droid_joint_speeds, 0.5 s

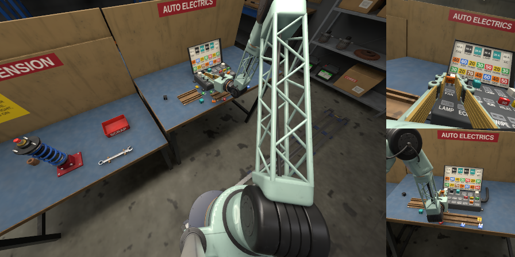R joints 13 60 109 133 72 4, 1008 11 958, 83 52 -19, 54 -84 7, 28. Torso joints 166. Base. Camera 52 203 1585, 57 -5 -82, -9 -100 0

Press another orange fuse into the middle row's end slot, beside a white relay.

[-0.02, 0.03, 0.03, 0.14, 0.05, 0.05, 0.90, 0.000, 0.000, 0.000, 0.000]
